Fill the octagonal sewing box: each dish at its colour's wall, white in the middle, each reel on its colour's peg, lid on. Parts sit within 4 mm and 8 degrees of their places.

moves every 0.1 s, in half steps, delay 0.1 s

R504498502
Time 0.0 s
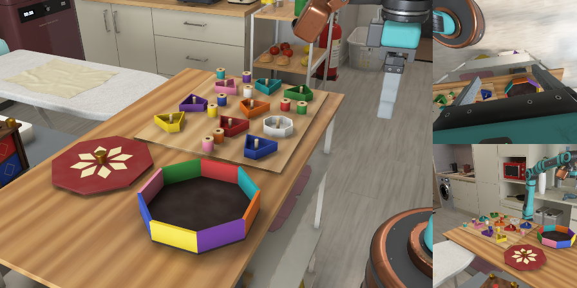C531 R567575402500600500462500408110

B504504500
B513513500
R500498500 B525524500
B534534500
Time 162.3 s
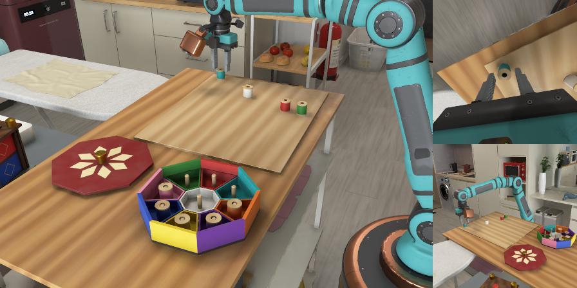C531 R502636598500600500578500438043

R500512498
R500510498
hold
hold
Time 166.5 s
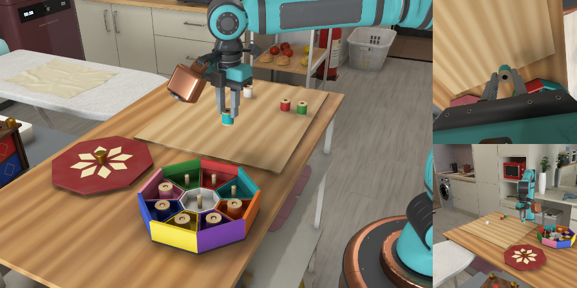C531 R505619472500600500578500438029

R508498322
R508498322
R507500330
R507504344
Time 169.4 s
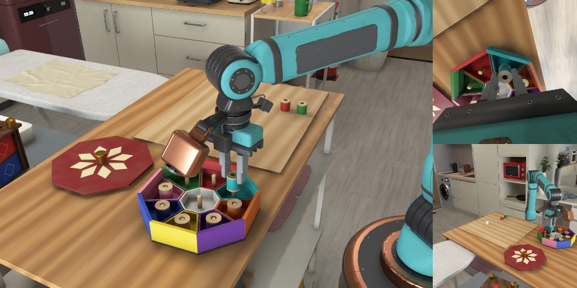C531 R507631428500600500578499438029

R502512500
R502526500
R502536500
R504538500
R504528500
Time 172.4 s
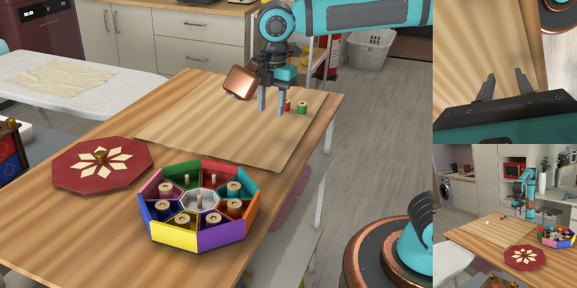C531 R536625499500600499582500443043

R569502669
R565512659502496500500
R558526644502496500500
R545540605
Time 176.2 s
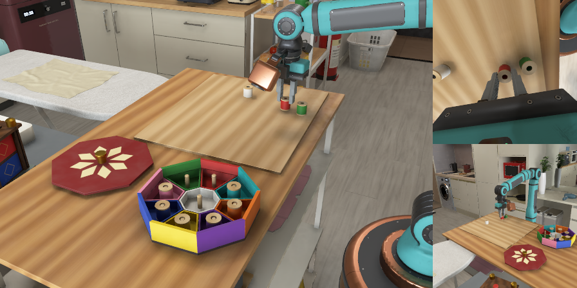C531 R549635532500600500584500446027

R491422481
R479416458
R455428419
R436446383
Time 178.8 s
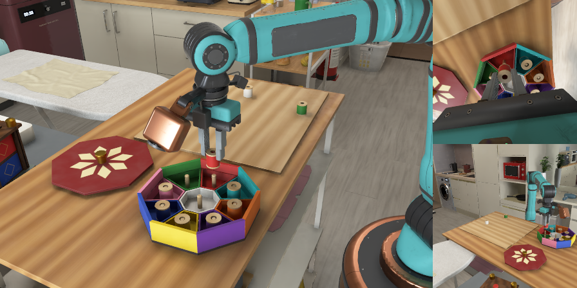C531 R496623438500600500584500446027

R504496504
hold
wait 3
R502510500
R502524500
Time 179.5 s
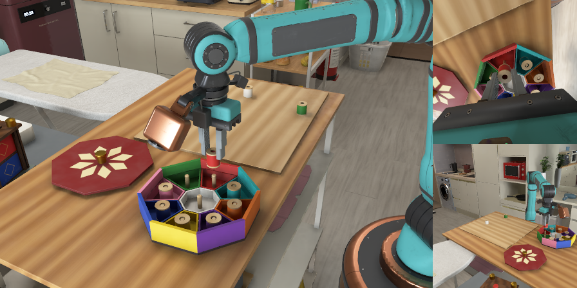C531 R496623438500600500584500446027

R502536500
R502538500
R502530500
R504524502
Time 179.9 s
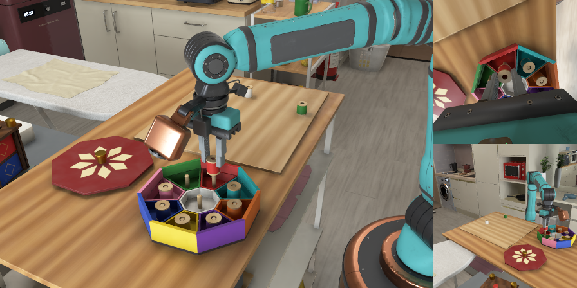C531 R496629438500600500584500446027

hold
hold
hold
R502498500
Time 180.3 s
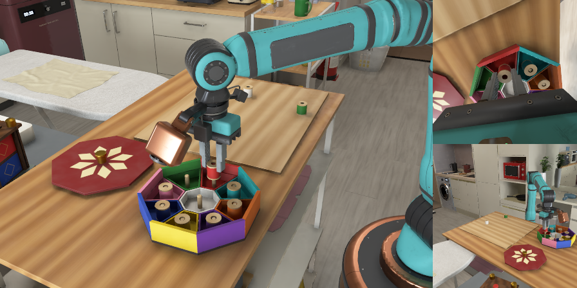C531 R496631438500600500584500446027

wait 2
R502512500
R502526500
R502536500
R504538500
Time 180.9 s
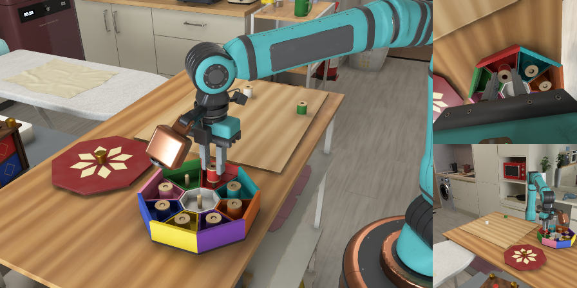C531 R496634438500600500584500446027

R504528502
R504518502500500500510
R502506502500500500509
hold
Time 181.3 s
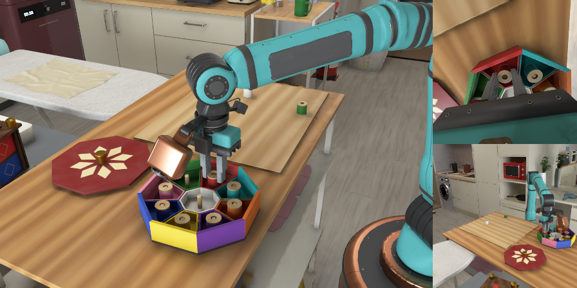C531 R496638438500600500584500446027

hold
R502500500
hold
hold
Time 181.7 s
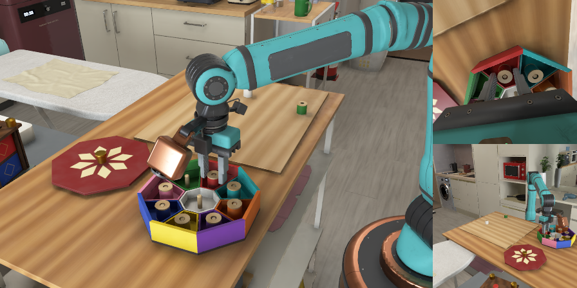C531 R496638438501600500584499446036

hold
R502488500
R502480502
R502468502
R504458504
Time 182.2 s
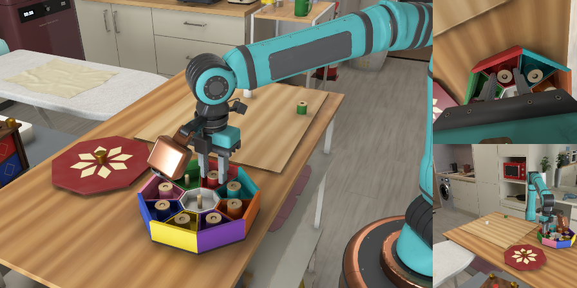C531 R496637438500600500584500446036

R513450513
R524444530500500502507
R546448561
R568456593
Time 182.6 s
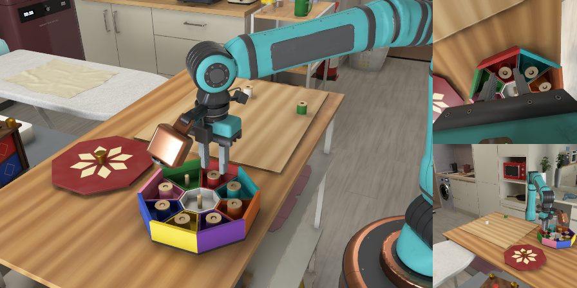C531 R498629441500600500584500446043

R588472620500500500500
R599482635
R605492641
R605496643
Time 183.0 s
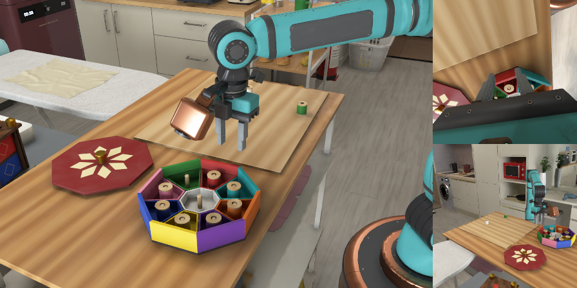C531 R512625460500600499584500446043

R607498644
R606498646
R606498646
R606498646
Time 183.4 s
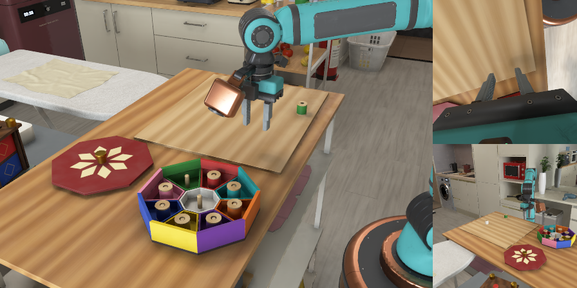C531 R526625480500600499584500446043

R606498646
R606498646
R606498646
R605502643
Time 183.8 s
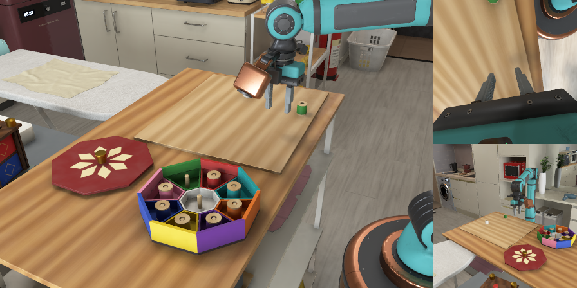C531 R542625502499600499584500446043

R599514635
R588528618
R566542587
R542550555
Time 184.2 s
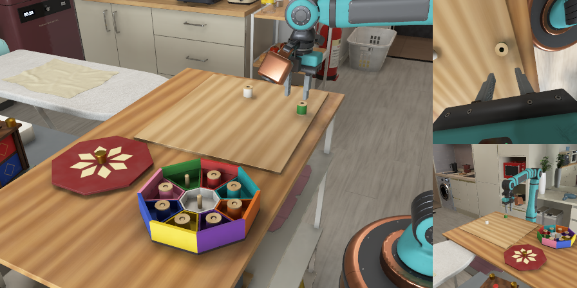C531 R557628522499600499584500446043

R520546527
R509536513
R504522504
hold
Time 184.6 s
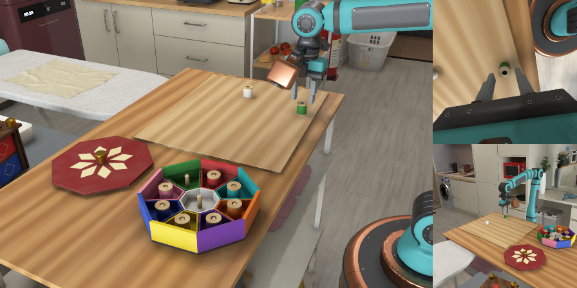C531 R560635527500600500584500446043

hold
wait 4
R500498498
R500498496
hold
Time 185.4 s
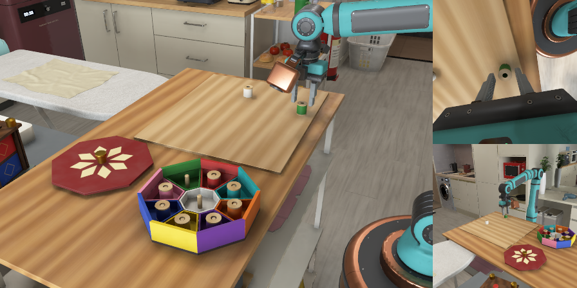C531 R560636527500600500584500446043

hold
hold
hold
R502506500
R502512500
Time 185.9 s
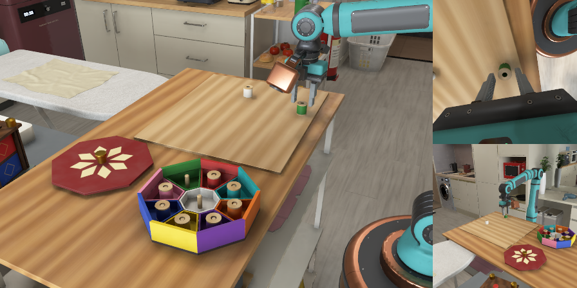C531 R560636527500600500584500446043

R502514500
hold
R502504500
hold
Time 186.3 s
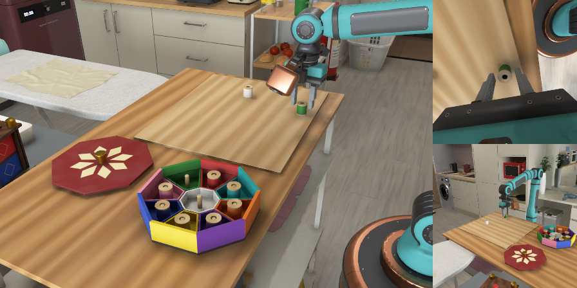C531 R560638527500600500584500446043

R502500498500500500460
R502498498500500500460
R502498498500500500467
hold
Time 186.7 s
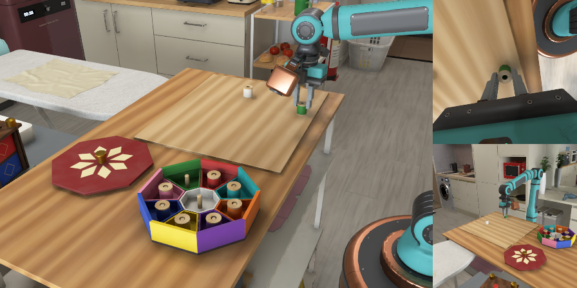C531 R560638527500600500584500446028

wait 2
R502484500
R502470500
R502450500
R498436496
R489424483
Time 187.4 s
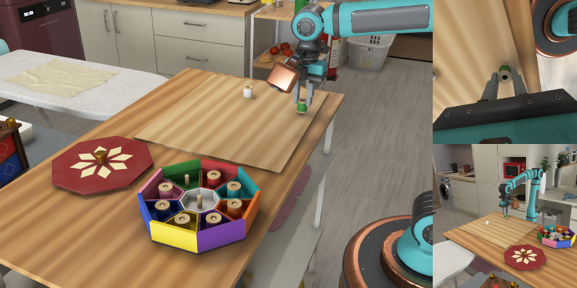C531 R560634527500600500584500446028

R472418466
R444428434
R416444404
R394466381
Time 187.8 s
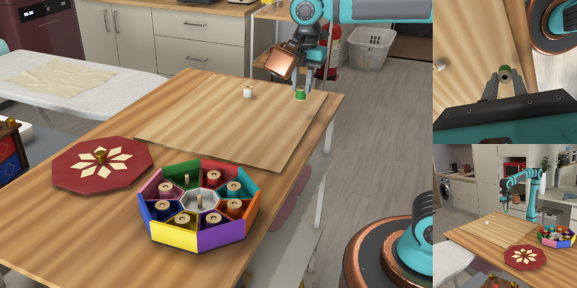C531 R555622521500600500584500446028

R385482368
R381492364
R381498362
R381500362
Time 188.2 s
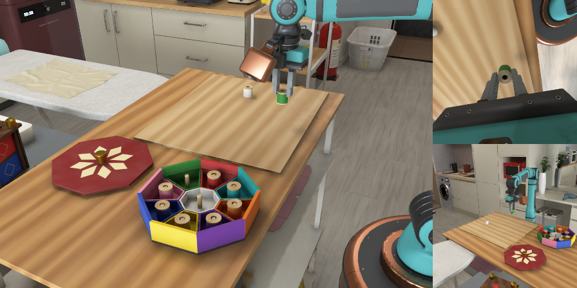C531 R538619502500600501584500446028

R379500362
R379500362
R379500362
R379500362
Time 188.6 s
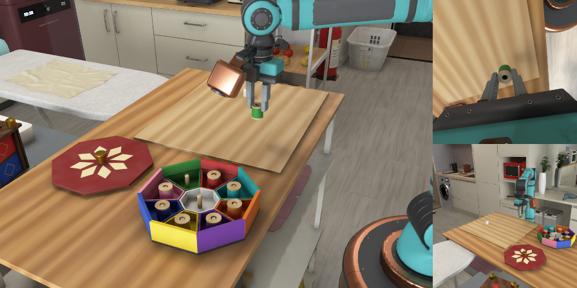C531 R519619481500600500584500446028

R381500362
R381500362
R381500364
R385502370
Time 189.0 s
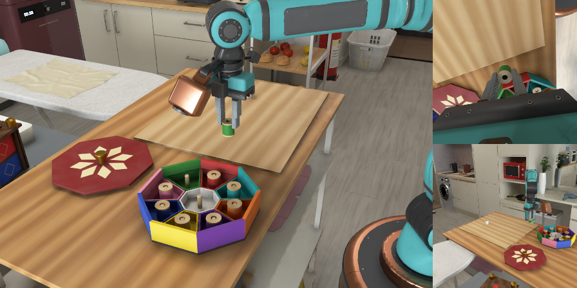C531 R500619460500600500584500446028

R394506381
R416514404
R441520430
R467518460
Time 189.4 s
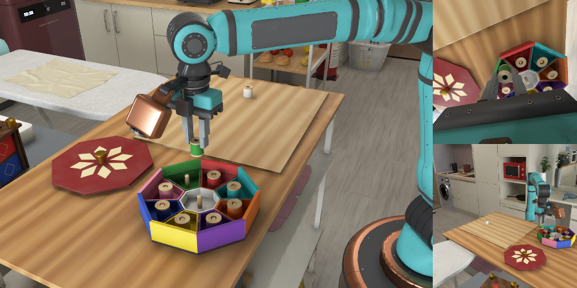C531 R484621442500600500584500446028

hold
R496502494
hold
hold
